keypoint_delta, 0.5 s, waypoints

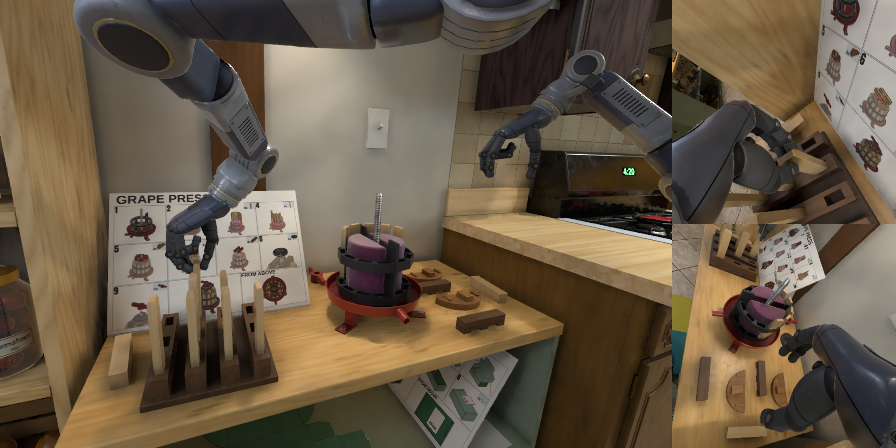R 387 40 719, 0 100 0, -99 0 13, 69, tips 15 4 124, 24 89 126, 6 88 125, -10 40 66, -21 39 59. L -260 225 575, 0 100 0, 93 0 36, 10, tips 15 -31 125, 24 -56 126, 6 -56 126, -10 -40 66, -21 -39 59. Base. Camera 383, 1 23 97, 100 -4 0

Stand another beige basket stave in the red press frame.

R500500500t500500500i500500500m500500500r500500500l500500500 L500481500491501497509501504t502480493i498508497m499507496r500500494l501500497 B500500500
